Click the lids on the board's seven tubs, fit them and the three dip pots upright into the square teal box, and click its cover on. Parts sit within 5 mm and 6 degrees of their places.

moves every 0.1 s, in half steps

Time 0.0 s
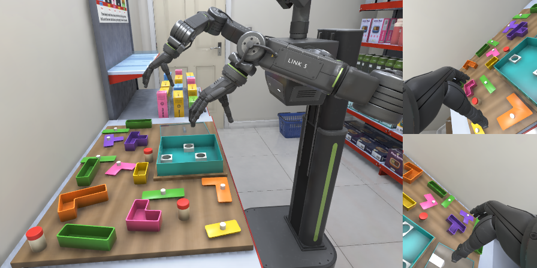C524 R460549486500600500400500493080t513490603i518589604m503590605r489590602l476588586e516495558 L507555406500600500600500508081t513510603i518411604m503410605r489410602l476412586e597533378

R502498502 L502498502
hold
Li501500500r500509501l500502501
Lm501500500r500536496l502520506
Li502500500m502500500r502554473l505545497
Lr502546457l506552474
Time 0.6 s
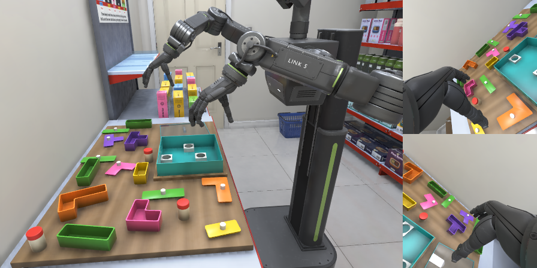C524 R461549486500600500400500492080t513490603i518589604m503590605r489590602l476588586e516495557 L507555406500600500600500508081t513510603i519411604m504410605r489445598l478433591e597533378

Lr502522461l504535460
Lr501504479
Ll500501487
Li500501500r500500496l500499495
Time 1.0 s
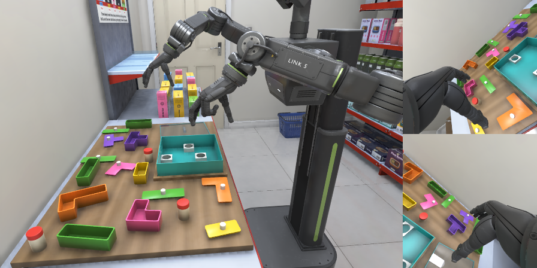C524 R461549486500600500400500492080t513490603i518589604m503590605r489590602l476588586e516495557 L507555406500600500600500508081t513511603i520411604m505410605r492467559l482468553e597533378

R504500509 L503504495500504500500t500494501i500509501m500506500
R508500521 L505510485500510500500t500489501i500514501m500512500
R516502544 L507524462500524500500t500489501i500514501m500512500
R527504570 L511540437500542500500t500487500i500512500m500512500
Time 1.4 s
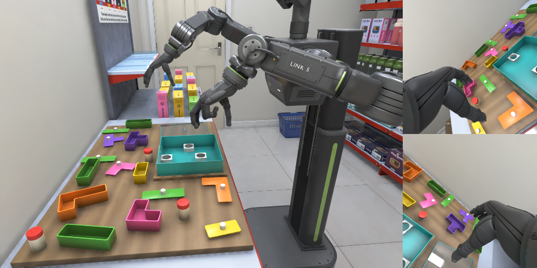C524 R461549489500600500400500492080t513490603i518589604m503590605r489590602l476588586e516494560 L508557403500600500600500502067t513501604i520424605m505421605r492467556l482467550e598535379

R536508595 L516556412500558500500t500488500i500511500m500512500
R542510614 L518570391498570502500t500487500i500511500m500512500
R546512624 L519578383498574502500t500487500i500512500m500512500
R546512628 L518586381498574502500t500489500i500505500m500511500e484508499
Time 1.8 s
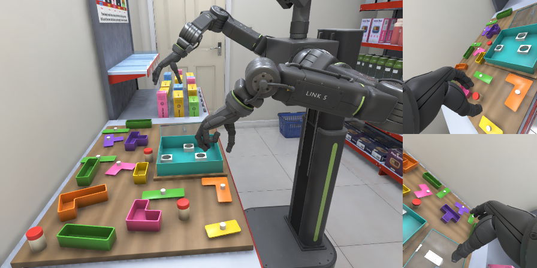C524 R467550506499600500400499492080t513490603i518589604m503590605r489590602l476588586e520493578 L510568386501600501594499465039t513487605i520437606m505434605r492467556l482467550e603539379

R547514630e549504619 L515594397498564502500t500492500i500505500m500505500
R547514632e557508618 L512606421498550502500t500497500m500504500
R549512631 L508616448498532502500t500500499
R549512631 L507626472496518503500t500494499i500505499m500505499r500499498l501500499
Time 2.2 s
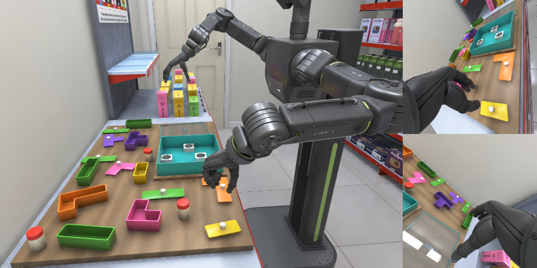C524 R475553528499600500400499492080t513490603i518589604m503590605r489590602l476588586e529494599 L512586371500600501578501438026t513480604i520442606m505441605r492467556l482467550e598538379

R549512631 L506614489t500501500i500501500m500501500r500499499l501500500
R549514631 L504590497t500495499i500503499m500502499
R549514631 L502556502t500501500i500498500m500499500
R549514631 L502528502
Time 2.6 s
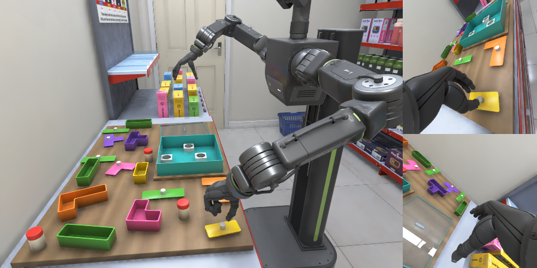C524 R482555549499600500400499492080t513490603i518589604m503590605r489590602l476588586e543503618 L512603369500600500576500435020t513477604i520445605m505444605r492466555l483467550e593535378

R549512631 Lt500502501
R549514629
R546514624 L503498504500500500500
R542514614
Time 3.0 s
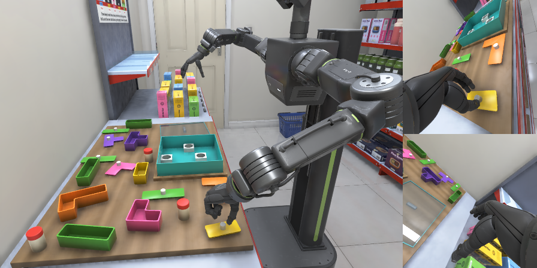C524 R490557571499600499400499492080t513490603i518589604m503590605r489590602l476588586e561519632 L512604370499600500576500435024t513479605i520443605m505443605r492466555l483467550e593535378

R536510593 L500498502
R527506568
R516504542
R508502523
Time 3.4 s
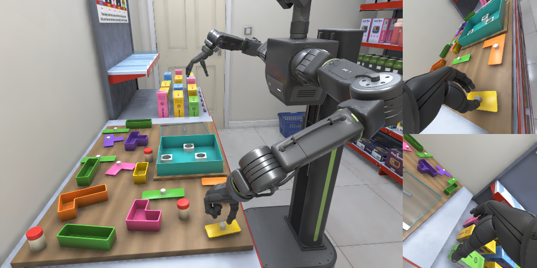C524 R495558583500600500400500492080t513490603i518589604m503590605r489590602l476588586e572530636 L512604370500600500576500435024t513479605i520443605m505443605r492466555l483467550e593535378

hold
hold
hold
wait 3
R502498502 L504496501
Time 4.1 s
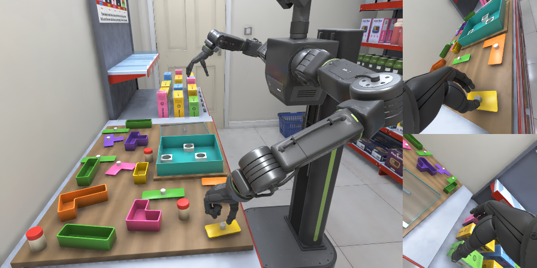C524 R495559584500600500400500492080t513490603i518589604m503590605r489590602l476588586e573531636 L512604370500600500576500435024t513479605i520443605m505443605r492466555l483467550e593535378

hold
hold
L502498502
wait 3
Le503508504
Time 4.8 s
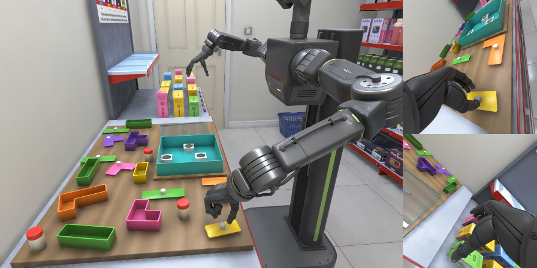C524 R495558585500600500400500492080t513490603i518589604m503590605r489590602l476588586e573531636 L513604370500600500576500435024t513479605i520443605m505443605r492466555l483467550e593535378

Re498500500 Le506520501
Le509534504
Le511548506
R502498502 Le512562510
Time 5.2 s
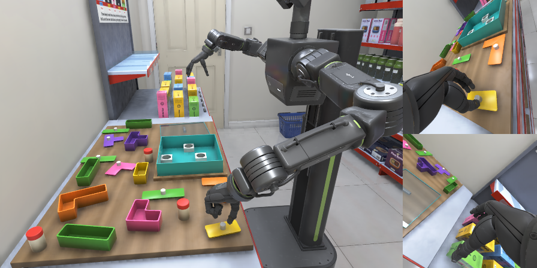C524 R495558585500600500400500492080t513490603i518589604m503590605r489590602l476588586e573531636 L513603370500600500576500435024t513479605i520443605m505443605r492466555l483467550e595540379

Le509580515
Le504592522
Le497596527
Le493578526
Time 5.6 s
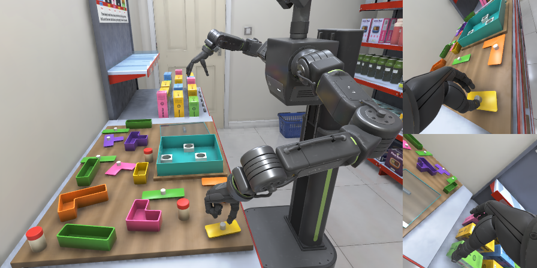C524 R495558585500600500400500492080t513490603i518589604m503590605r489590602l476588586e573531636 L513604370499600500576501435024t513479605i520443605m505443605r492466555l483467550e596554382

hold
hold
hold
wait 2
L502502500
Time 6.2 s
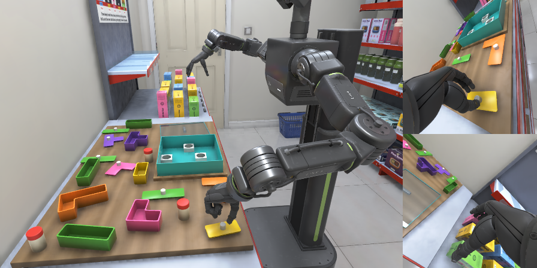C524 R495558585500600500400500492080t513490603i518589604m503590605r489590602l476588586e573531636 L513604370500600500576500435024t513479605i520443605m505443605r492466555l483467550e595560384

L502508498
L501510496e498494498
L501512496498500498500e499490496
L504512497e499490496
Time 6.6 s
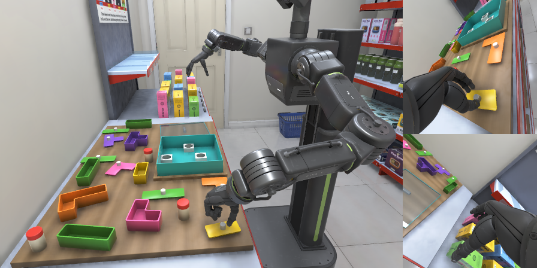C524 R495558585500600500400500492080t513490603i518589604m503590605r489590602l476588586e573531636 L512605369500600500576500435024t513479605i520443605m505443605r492466555l483467550e595559384

L502514500e500494498
L502512500e500494498
L502512502e502492498
L502510502e501490496
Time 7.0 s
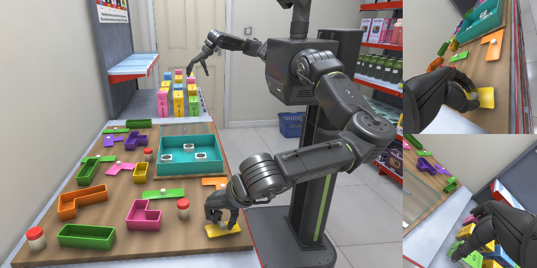C524 R495558585500600500400500492080t513490603i518589604m503590605r489590602l476588586e573531636 L513608369501600499576499435024t513479605i520443605m505443605r492466555l483467550e595558383

L502508502e501488496
L502506500e499488496
L502506500e500492498
L502506500
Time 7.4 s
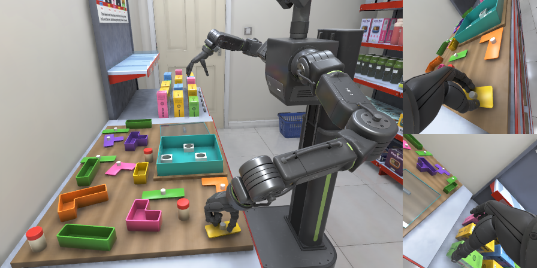C524 R495558585500600500400500492080t513490603i518589604m503590605r489590602l476588586e573531636 L513609369500600499576499435024t513479605i520443605m505443605r492466555l483467550e595556383

L502498502
hold
hold
hold
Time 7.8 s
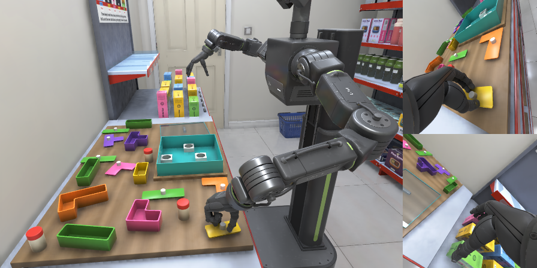C524 R495558585500600500400500492080t513490603i518589604m503590605r489590602l476588586e573531636 L513609369501600499576499435024t513479605i520443605m505443605r492466555l483467550e595556382

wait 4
Lt500496500i500502500m500502500
Lt500494500i500504500m500504500
Li500504500
Lt500495500i500504500m500504500
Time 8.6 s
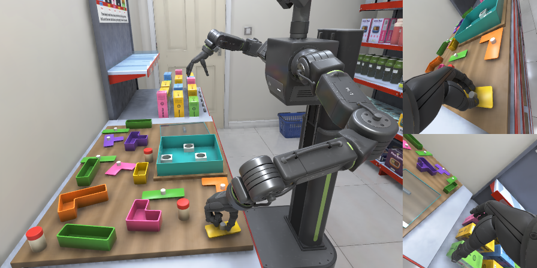C524 R495558585500600500400500492080t513490603i518589604m503590605r489590602l476588586e573531636 L513609369501600499576499435015t513474605i520446605m505446605r492466555l483467550e595556382

Lt500495500i500504500m500504500
Lt500495500i500504500m500504500
Lt500495500i500504500m500504500
Lt500500499i500505500m500499500
Lt500495498i500501499m500501499
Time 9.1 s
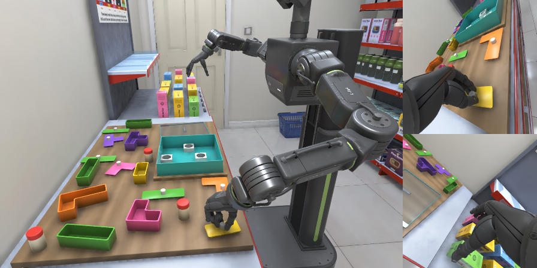C524 R495558585500600500400500492080t513490603i518589604m503590605r489590602l476588586e573531636 L513609369501600499576499435010t513472605i520450606m505449606r492466555l483467550e595556382

Lt501489496i499503498m500504498r500500499l500500499
Lt501483495i499505498m500507497r500500497l500500498
Lt501488497i499505499m500506498
Ll501500498
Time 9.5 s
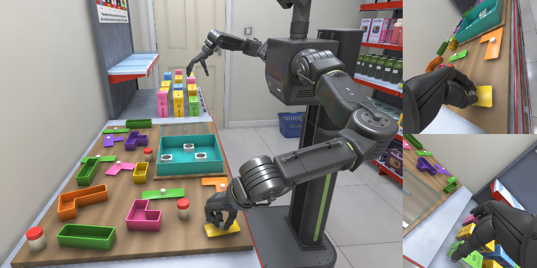C524 R495558585500600500400500492080t513490603i518589604m503590605r489590602l476588586e573531636 L513609369500600499576499435008t513470605i520450605m506449605r492466553l482467548e595556382

Li499505498r500500498l501500498e500472492
Lr500500498e495444483
Le492418479
Lt501489496r500500498l500500498e486416482
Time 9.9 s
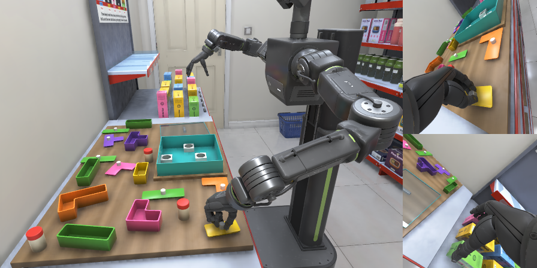C524 R495558585500600500400500492080t513490603i518589604m503590605r489590602l476588586e573531636 L513609369501600499576499435008t513470605i520451605m506449605r492466551l483467546e594549380

Lt501488495m499507497r500500498e479424486
Lt501487495i499505498r500500498l500500498e480440492
L502498500r500499498
Lt501488496l500499499e491476498
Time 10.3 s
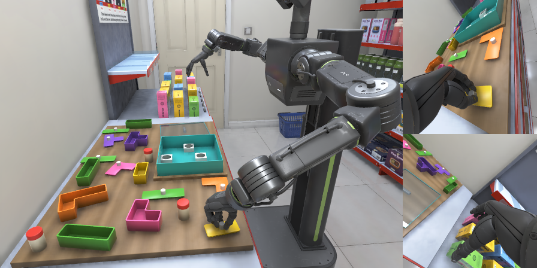C524 R495558585500600500400500492080t513490603i518589604m503590605r489590602l476588586e573531636 L512609369501600499576499435007t513469604i520450605m505449605r492466549l482467544e592538378

hold
Lt501487496i499506498r500499499l500499499
hold
Lm500507497l500499499
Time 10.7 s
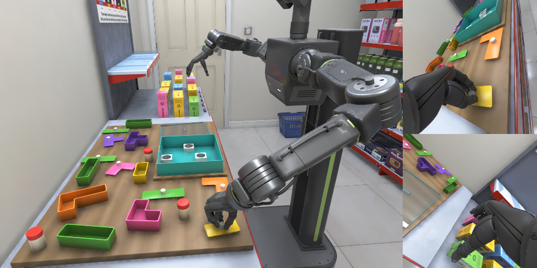C524 R495558585500600500400500492080t513490603i518589604m503590605r489590602l476588586e573531636 L513609369501600499576499435007t513469604i520451605m505449605r492465548l482466543e591536378

Lr499499499e498498498
Lt501486495
Lm500508497
Li498507498
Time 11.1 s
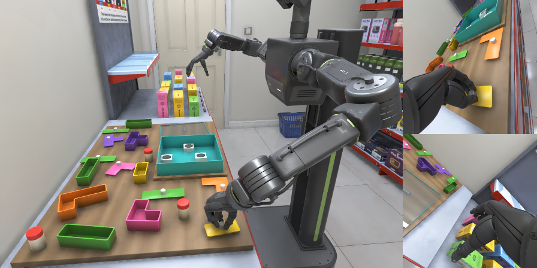C524 R495558585500600500400500492080t513490603i518589604m503590605r489590602l476588586e573531636 L513609369500600499576499435007t513469605i520451605m505449605r491464547l482465543e591536378

Le500498498
hold
Le500498498
hold
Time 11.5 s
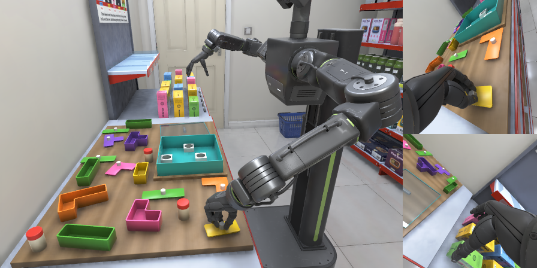C524 R495558585500600500400500492080t513490603i518589604m503590605r489590602l476588586e573531636 L513609369500600499576499435007t513469605i520451605m505449605r491464547l482465543e591535378

L502492500
L502480500
L502454502e510476498
Re498500500 L502426502e522482500
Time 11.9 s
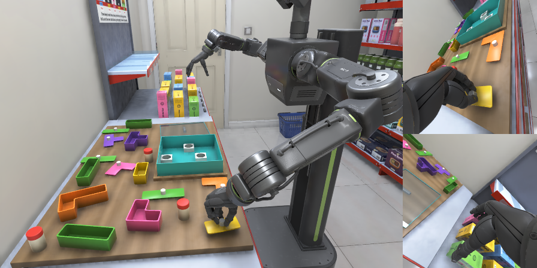C524 R495558585500600500400500492080t513490603i518589604m503590605r489590602l476588586e573531636 L513605369500600499576499435007t513469605i520451605m505449605r491464547l482465543e591534378

L496410509500494502500e524482500
Re500496500 L483402519502488502500e527492501
L465414539502474500500
L442444560502460500500
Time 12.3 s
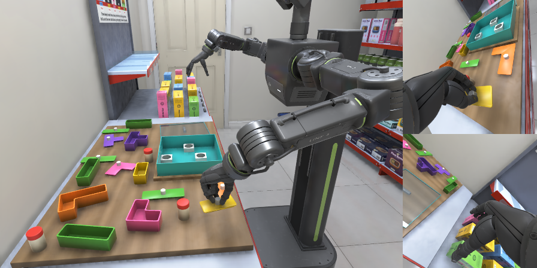C524 R495558585500600500400500492080t513490603i518589604m503590605r489590602l476588586e573530636 L509591373501600499582499442007t513469605i520451605m505449605r491464547l482465543e595531378

L421474578500448500500
L409488590500442502500
L402494596500438502500e443512500
Re502500500 L401494600501436504500e426512506
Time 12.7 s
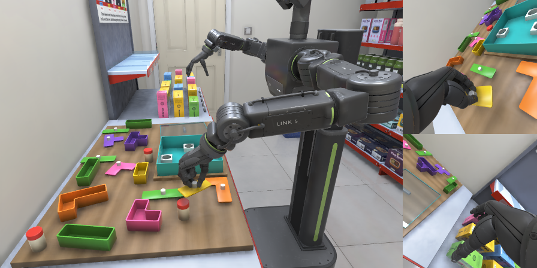C524 R495558585500600500400500492080t513490603i518589604m503590605r489590602l476588586e573530636 L494590387502600500596498472007t513469605i520451605m505449605r491464547l482465543e589533378

L399494602499436504500
L399494600499436504500
L399494600499434504500
L399496600499434504500
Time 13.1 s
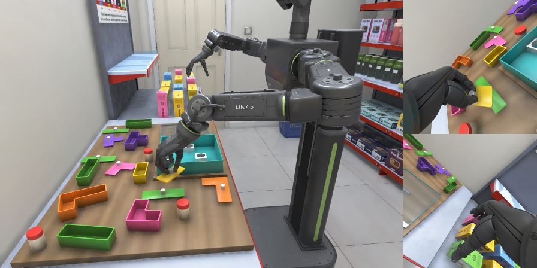C524 R495558585500600500400500492080t513490603i518589604m503590605r489590602l476588586e573530636 L477589404502600500600498509007t513469605i520451605m505449605r491464547l482465543e573535381

L399496600499434504500
L399498600499434504500e359512571
L402500598498436502500e360512587
L409506592498440502500e368508598
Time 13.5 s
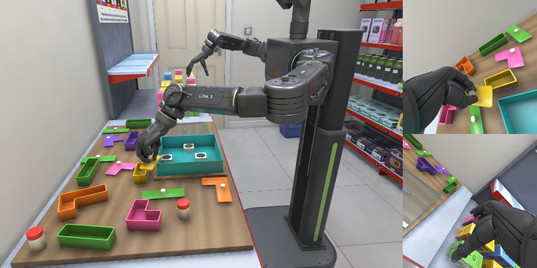C524 R495558585500600500400500492080t513490603i518589604m503590605r489590602l476588586e573530636 L459589420501600500589499545007t513469605i520451605m505449605r491464547l482465543e550538391

L425522579498450502500e388504596
L444540561498462502500e416502583
L466546537498476500500e442498562
L485544519500486500500t500485495m499509496e470504536
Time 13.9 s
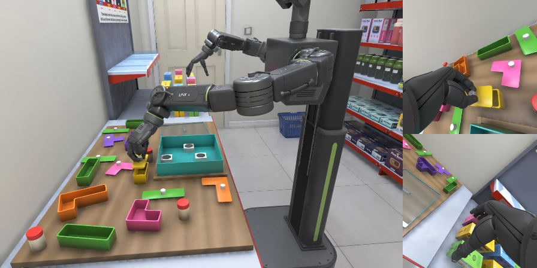C524 R495558585500600500400500492080t513490603i518589604m503590605r489590602l476588586e574530636 L450595430500600499578500563007t513469605i520451605m505449605r491464547l482465543e534538405

L495530505e485504519
L500516500e492502510
hold
hold
